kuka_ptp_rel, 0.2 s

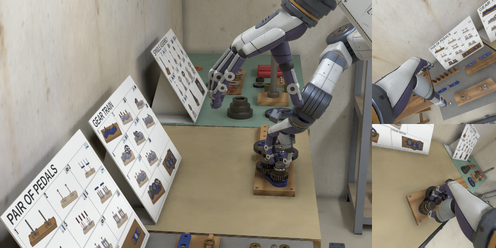R joints 62 66 -94 135 31 -100 126, 392 -310 85, 0 0 -100, 60 -80 0, 28, tips 14 24 124, 24 67 125, 6 68 125, -10 42 57, -22 41 52. L joints 100 75 -56 119 88 -100 42, 441 337 458, 0 0 -100, -100 0 0, 96, tips 15 12 123, 21 -106 124, 4 -106 125, -13 -107 122, -28 -104 102. Torso joints 751. Base. Camera 422 1222 727, 13 -93 -33, -99 -14 -2

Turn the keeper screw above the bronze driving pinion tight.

R: PTP_REL {A1 -0.02, A2 8.71, A3 -1.94, A4 1.96, A5 -6.56, A6 18.81, A7 -19.64}
R: GRIP(29.5)
R: SET_ring({ring_x 0.0, ring_y 0.3, ring_z 1.7})
R: SET_little({little_x 0.0, little_y -0.1, little_z 1.6})
L: PTP_REL {A1 -0.07, A2 0.01, A3 -0.04, A4 -0.10, A5 -0.05, A6 0.08, A7 -0.10}
